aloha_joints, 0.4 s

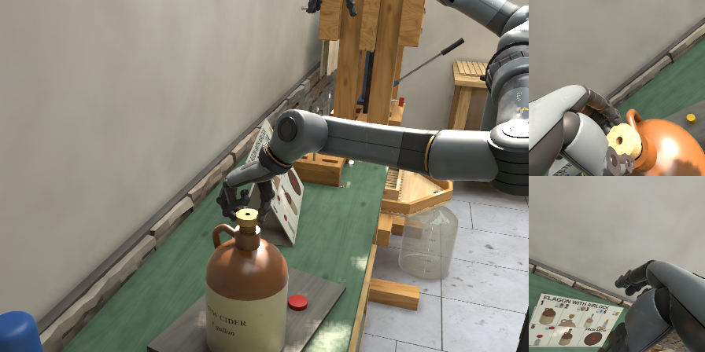R joints 103 41 -53 79 -109 100 -124, 557 32 1480, 0 0 -100, 100 0 0, 96, tips 17 -13 122, 29 106 124, 6 107 125, -18 107 121. L joints -35 76 22 116 58 -50 33, 452 538 1135, -1 -1 -100, -97 -26 1, 37, tips 17 -20 123, 26 -74 125, 6 -72 124, -14 -43 56. Torso joints 864. Camera -71 1270 1622, 50 -76 -41, -83 -56 3
[-0.618, 1.322, 0.378, 2.022, 1.016, -0.881, 0.573, 0.38, 0.017, -0.020, 0.123, 0.026, -0.074, 0.125, 0.006, -0.072, 0.124, -0.014, -0.043, 0.056, 1.804, 0.716, -0.921, 1.378, -1.898, 1.744, -2.170, 1.00, 0.017, -0.013, 0.122, 0.029, 0.106, 0.124, 0.006, 0.107, 0.125, -0.018, 0.107, 0.121, 0.864]

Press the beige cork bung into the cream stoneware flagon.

[-0.605, 1.319, 0.345, 2.010, 1.000, -0.863, 0.577, 0.22, 0.023, -0.058, 0.109, 0.024, -0.052, 0.119, 0.006, -0.054, 0.117, -0.013, -0.043, 0.056, 1.805, 0.714, -0.922, 1.375, -1.899, 1.743, -2.172, 1.00, 0.017, -0.013, 0.122, 0.029, 0.106, 0.124, 0.006, 0.107, 0.125, -0.018, 0.107, 0.121, 0.864]
